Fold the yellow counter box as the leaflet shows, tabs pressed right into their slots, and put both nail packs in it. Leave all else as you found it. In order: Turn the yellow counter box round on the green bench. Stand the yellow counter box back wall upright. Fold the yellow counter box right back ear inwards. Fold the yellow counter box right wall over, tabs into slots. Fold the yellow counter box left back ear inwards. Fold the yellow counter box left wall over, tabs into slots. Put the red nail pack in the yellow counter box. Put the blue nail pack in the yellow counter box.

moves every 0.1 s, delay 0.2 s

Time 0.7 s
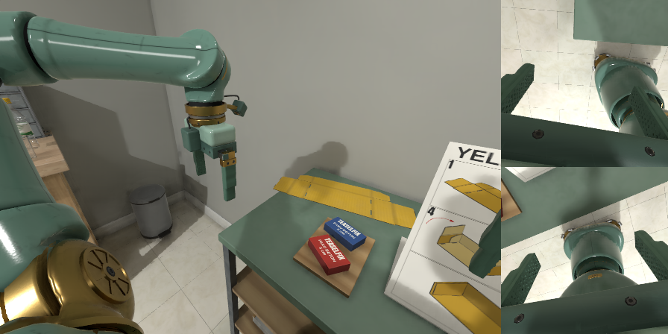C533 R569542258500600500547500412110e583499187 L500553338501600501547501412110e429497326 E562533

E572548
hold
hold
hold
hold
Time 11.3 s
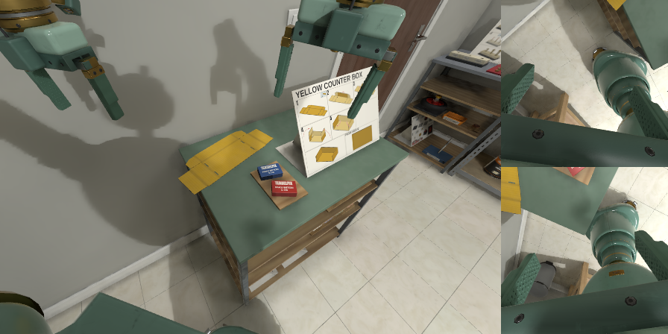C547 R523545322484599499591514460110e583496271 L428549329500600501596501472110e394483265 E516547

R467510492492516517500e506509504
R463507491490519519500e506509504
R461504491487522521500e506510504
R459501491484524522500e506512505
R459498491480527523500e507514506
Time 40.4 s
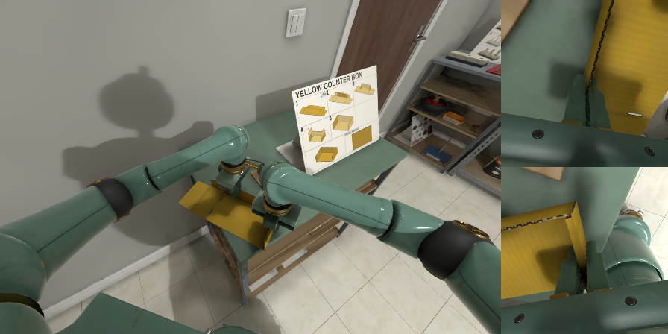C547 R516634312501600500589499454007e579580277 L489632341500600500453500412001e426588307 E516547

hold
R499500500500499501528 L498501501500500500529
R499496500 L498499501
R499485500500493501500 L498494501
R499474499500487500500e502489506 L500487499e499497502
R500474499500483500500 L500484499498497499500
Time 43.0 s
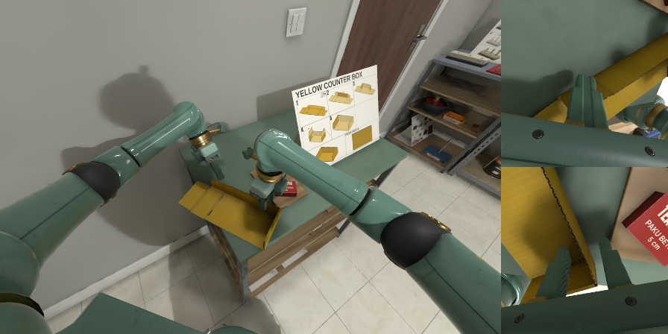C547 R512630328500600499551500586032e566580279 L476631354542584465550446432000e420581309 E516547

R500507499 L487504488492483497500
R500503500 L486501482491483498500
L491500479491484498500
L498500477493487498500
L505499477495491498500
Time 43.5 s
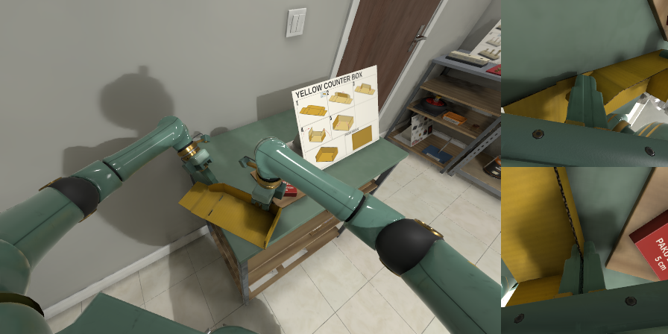C547 R512633328500600499546500589001e565582279 L471633347555577468564436457000e408584301 E516547

L512499479497496498500
L518499484
L521500491
L521500497
L519500502500500500500
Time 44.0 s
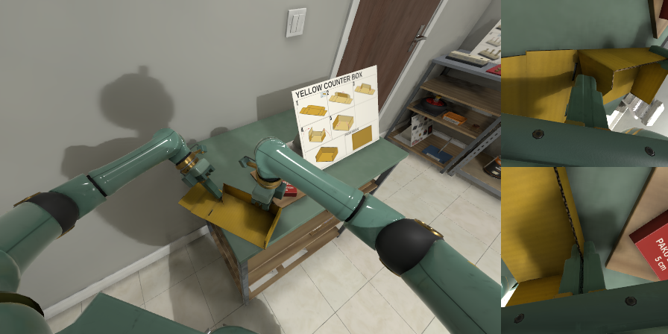C547 R512633328500600499546500589001e565582279 L479633338559574469566433465000e403587296 E516547

L515500504
L509499504
L505500504
hold
hold
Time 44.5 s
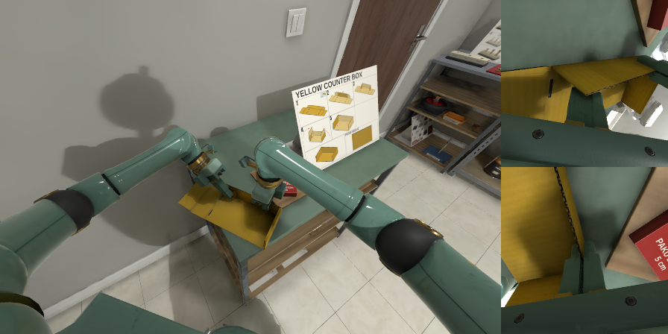C547 R512633328500600499547500589001e565582279 L485633340559574469566433465000e408588299 E516547

hold
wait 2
L493499489
L485499478
R500503499501500500500 L476498475
L471497481
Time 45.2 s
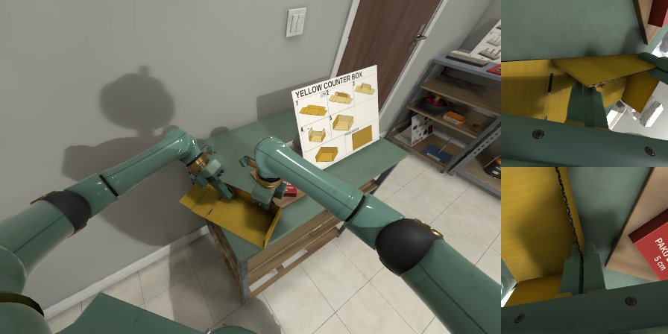C547 R512632328500600499547500588001e565582279 L482632335559575469566433465000e404588296 E516547

L464496497e478491487
L458494513
L456493524
L456492529
R500502499501500501500 L456492530
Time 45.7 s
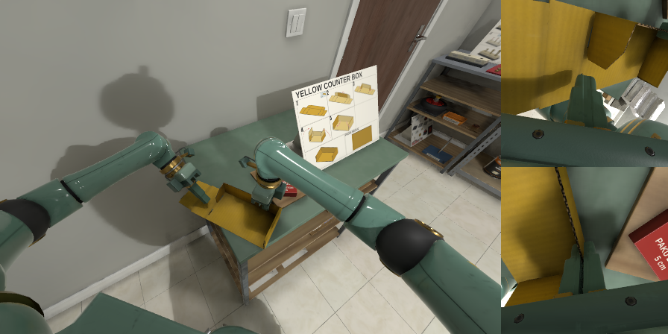C547 R512633328500600500547500588001e565582279 L462630336560574469566433465000e393582291 E516547

R501501499502500503500 L458493529
R501499499503500507500 L467498523499500499500
R502497498505500511500 L479504516498500497500
R503496498506500512500 L495509506498500497500
R503496498506501512500e519516485 L508512497498500497500
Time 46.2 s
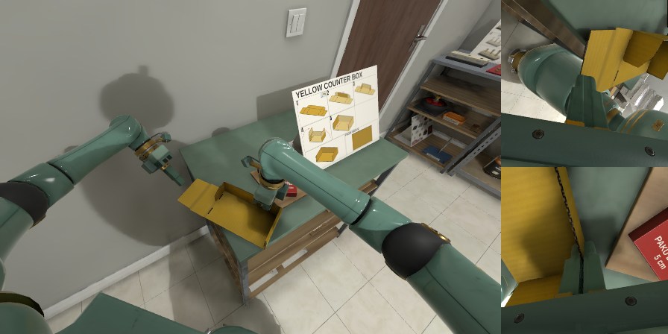C547 R512632328492600504546500589001e570584276 L443628349562572468564431466000e395578296 E516547

R502497499504501508500 L519513489498500496500
L526510486498500496500
L529505485
L529500485
R499502500499500498500 L524496487
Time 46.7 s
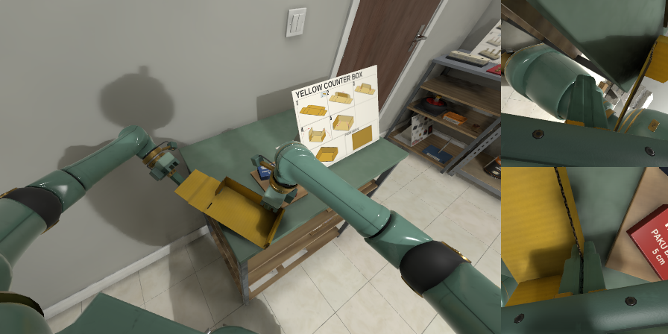C547 R513630328481598510546500589001e575588272 L454633343566567465559426469000e397583295 E516547

R499503500498500496500 L518494490
R499505500496501493500 L512494493501500501500
R498506501495501491500 L509494495502500503500
R498507501495501490500 L507494496502500504500
R499507501496500491500 L507494496502500504500
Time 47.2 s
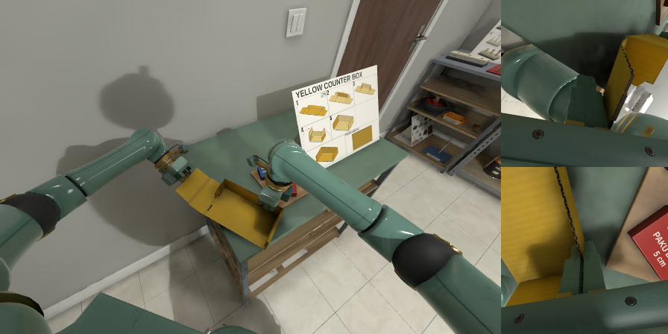C547 R512631328491600504546500589001e570585276 L462631340564569467561428468000e396583293 E516547

R499506500497500494500 L509492495502500504500
R500505500 L511489494502500504500
L514488493
L513489493500500500534
L506495497
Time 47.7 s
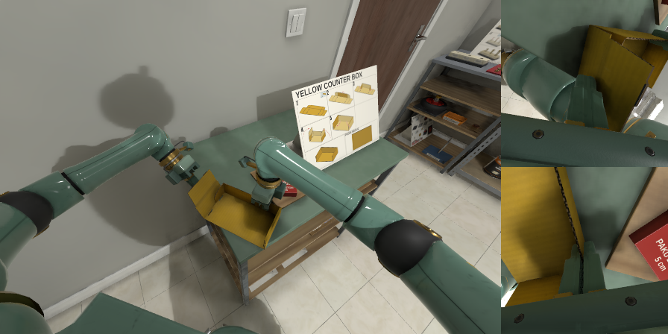C547 R512633328500600499546500589001e564582279 L467626337559575469566433465000e395581294 E516547

L498500501
L502497500501501501500
L508492496502501504500
R501504500501501501500 L513493493504500508500
L513499493506500512500
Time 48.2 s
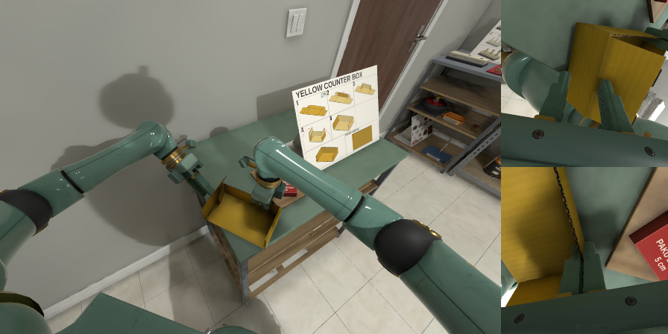C547 R512633328501600499546500589001e564582279 L470624336557577470568436464033e395580294 E516547

L510506495508500515500e509501507
L507510496508500516500
L504512498509500517500
L500512500509500518500
R501504500 L498512502509500518500
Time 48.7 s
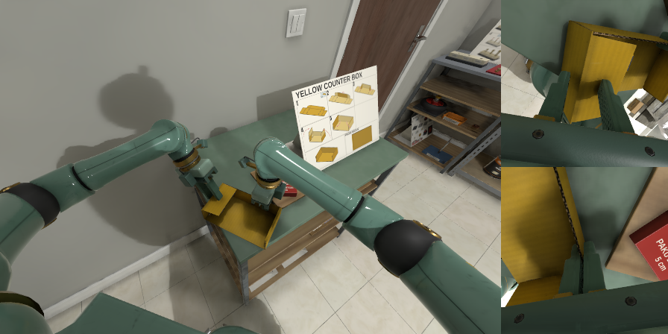C547 R512633328501600500546500589001e564582279 L474627333531594484583465456034e398580298 E516547

L496511503509500517500
L495511503509501517500
L495510502509500518500
L496508502509500518500
L496505502509500517500
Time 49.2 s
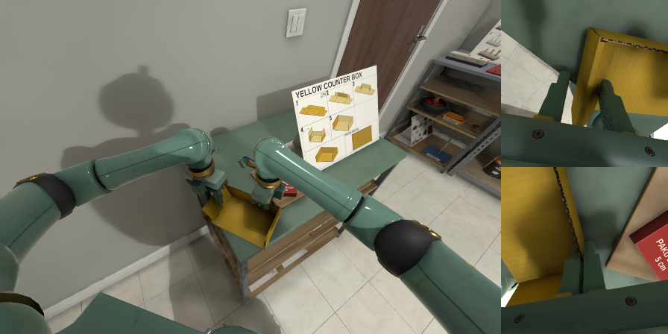C547 R512633328501600500546500589001e564582279 L472632334503600499588497453034e405580303 E516547

L497502502506500511500
L497502502502500504474
L497502502500500501500
L496502502499500500481
L499503500496500494500
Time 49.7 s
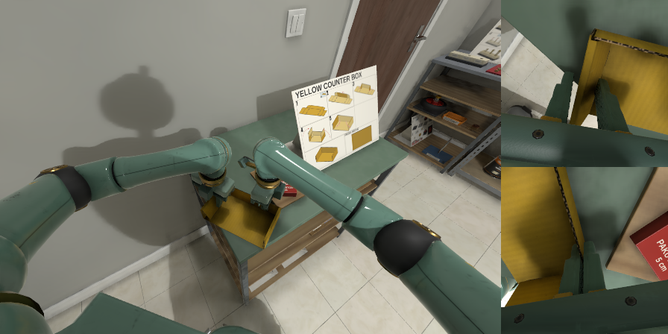C547 R511633328500600500546500589002e564582279 L472632335488599507588514454015e410579307 E516547

L503504498494500488500
L503506498495500491500
L502508498e499508495
L501507499
L501505499499500500497
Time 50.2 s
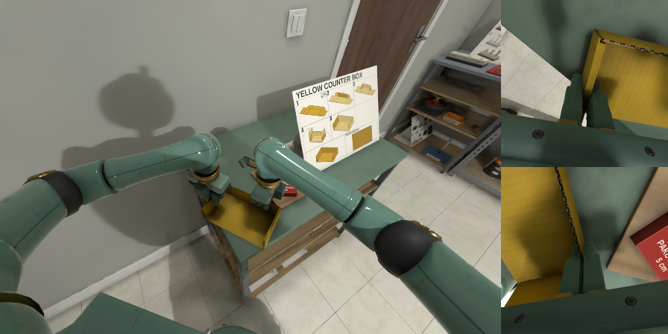C547 R512633328500600500546500589001e565582278 L472633335500600501589501454006e407580304 E516547

hold
hold
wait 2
R502501500500500500519 L502497499499500499514
R502496500 L501490499
R502484500 L501478500
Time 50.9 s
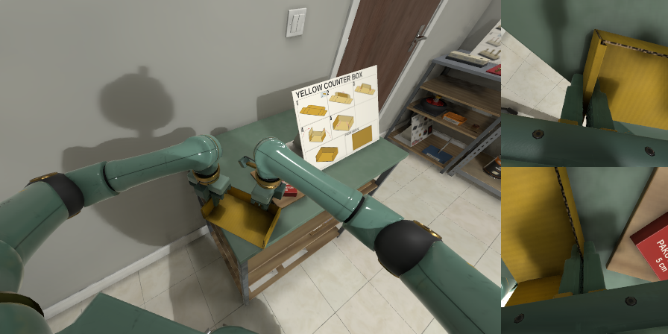C547 R512632328500600500546500589005e565582278 L472634334500600501589501454013e407581303 E516547

R500471498 L500470499
R500470494 L500471499
R502476488 L500476499
R505486474 L500486500
R507494462500501500480 L501495499500501500480
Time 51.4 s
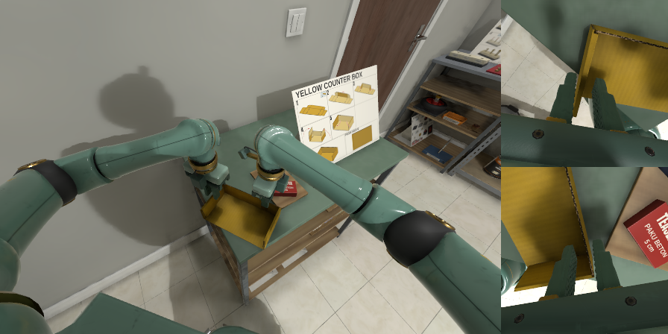C547 R512620325500600501546500589020e569577280 L472620334500600500589500454020e405573307 E516547

R507503463e521508491 L501502499
R505508471e513510491 L500507499
R502512484498500499500 L500511500
R501513494 L500512500
R500512499 L500511499
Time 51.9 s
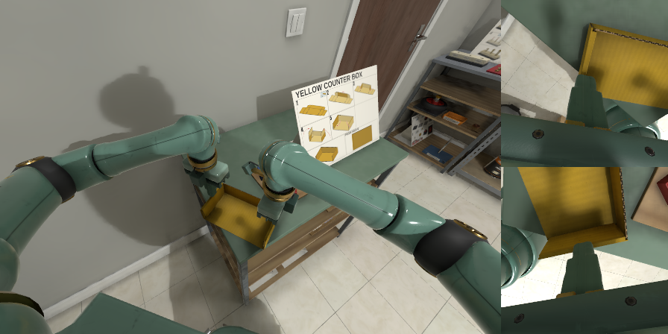C547 R515622311500600501547499588000e578580277 L472622334500600500588500453000e405574307 E516547

R500509499 L499509500
R500509499 L499510500
hold
R500509499499500500500
hold
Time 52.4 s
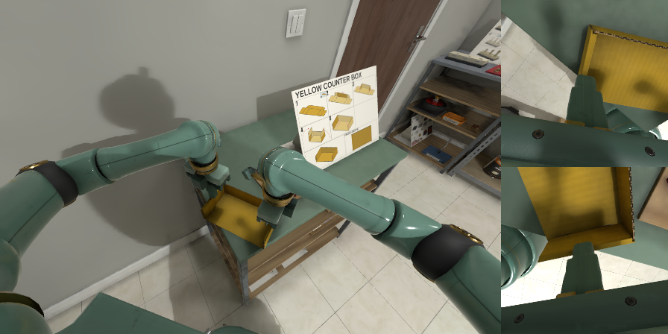C547 R515624312500600501547499588000e578582277 L472624335501600501588500453000e406575307 E516547

hold
R500499499 L499500500
R501488498499500500510 L500490500499501500500
R506470493500500500509 L505477501500507500500e505491507
R512459485500500500518 L513469502500515500500
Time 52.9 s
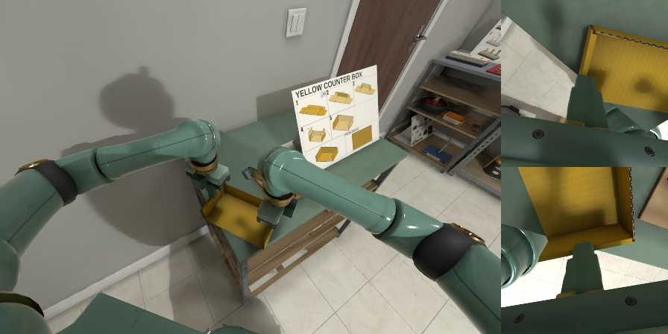C547 R515620310500600500547500588010e579580276 L472621334500600500587500451000e405574306 E516547

R521465474e529474501 L527475504500519500500
R528477467499500500528e535483492 L538486508500520500500
R529486466 L543495509500520500500
R525489470499500500516 L544498509501519500517
R519492477 L544499509501519500500
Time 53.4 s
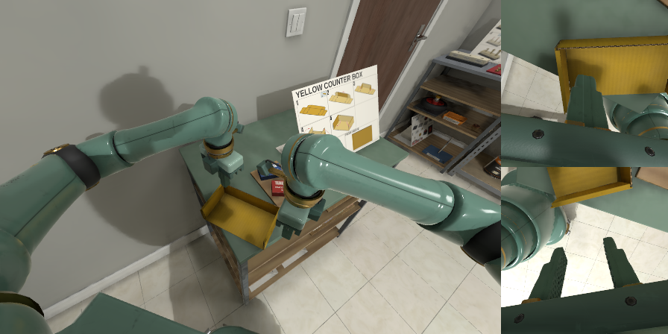C547 R526607298500600501547499588043e594568276 L487612337500600499568499427000e420571314 E516547

R513495483 L544500509500519500539e547506505
R507497491 L544500510501519499500
L544500510501519499522
R500500499 L544501509501520499500
L543505509501520499508
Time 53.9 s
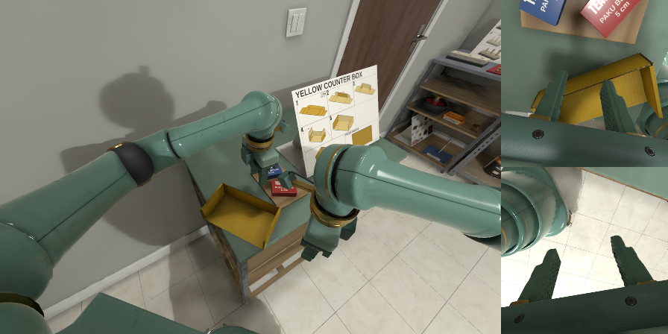C547 R532605291500600500547500588060e601565273 L513612343500600499535499406061e445573317 E516547

L535511507501519499500
L525517505501519499500
L514519503501516499500
L506516501501512499500
L501509501501507499500
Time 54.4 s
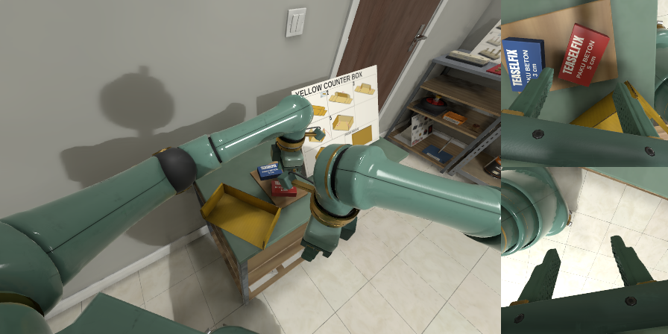C547 R532605291500600500547500588060e601565273 L527619346500600499504499400069e463575313 E516547

hold
L499501500501500500500
hold
L500501500
L500509501
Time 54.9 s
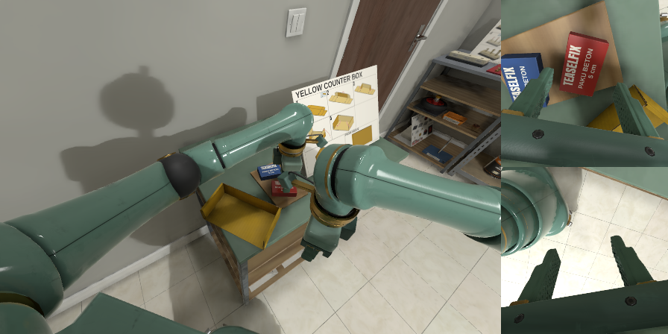C547 R532605291500600500547500588060e601565273 L527621346500600500498500400069e464576312 E516547

L500518502500501500500
L500523501
L500522500500501500500
L500515500
L500507500501500499460
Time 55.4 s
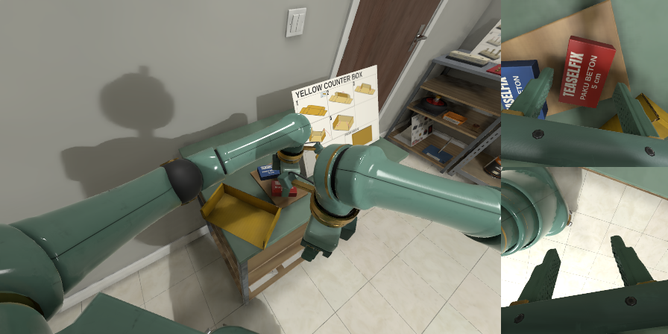C547 R532605291500600500547500588060e601565273 L527630346500600500497500400069e465579310 E516547

L500503499500500499460
L500502499500500500460
L500501499500500500490
L500501499500500500490
L500501500500500500490
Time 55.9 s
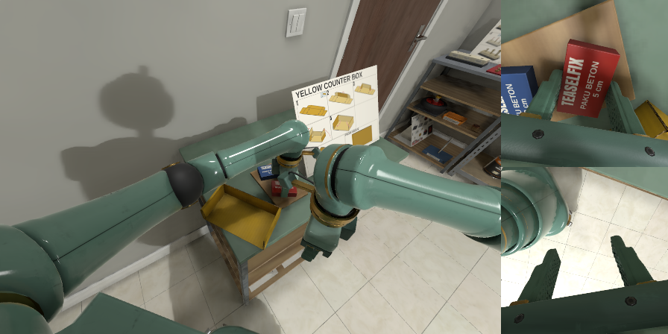C547 R532605291500600500547500588060e601565273 L527632347500600500496500400049e465580310 E516547

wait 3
L500493499500498500500
L500484499500495500500
L500473499500489500500
L498467498500484501500
L494466494500481501500
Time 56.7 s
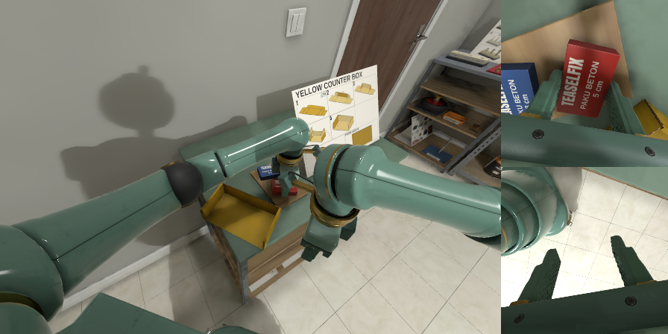C547 R532605290500600500547500588060e601565272 L527628346500600500502500400049e464578311 E516547

L489470488499480500500
L484478482499481500500e478498507
L480487477499481500500
L477494474499481501500
L476498473499481501500
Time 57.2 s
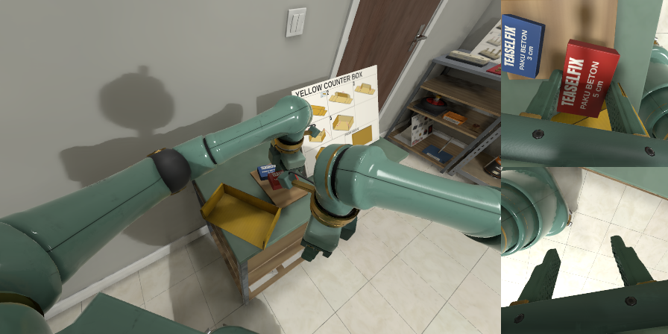C547 R532605290500600500547500588060e601565273 L522614341501600501536501407049e454575315 E516547

L476499472499480501500
L477499472499480501500
L477500473499481500500e473498500
L478503474499481500500
L481508478499480501500
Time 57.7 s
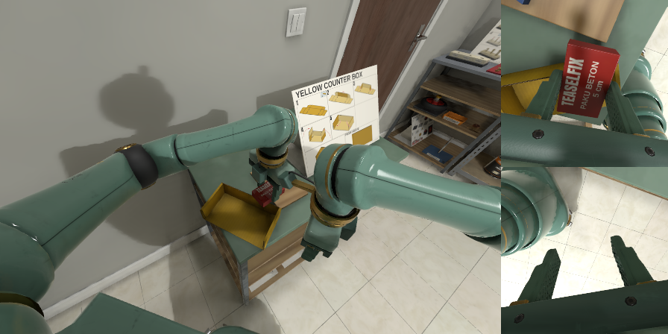C547 R532605290500600500547500588060e601565272 L510613327500600501566501425049e438574317 E516547

L485511483499481501500
L492512490499484500500
L496511495499488500500
hold
L499501499500498500500
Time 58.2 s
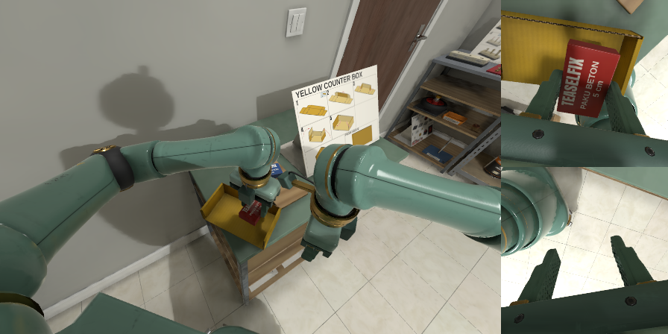C547 R532605290500600500547500588060e601565273 L503618318500600500587500450049e431575315 E516547

hold
hold
L499513499e499513493
L498526498
L498531498500501500500
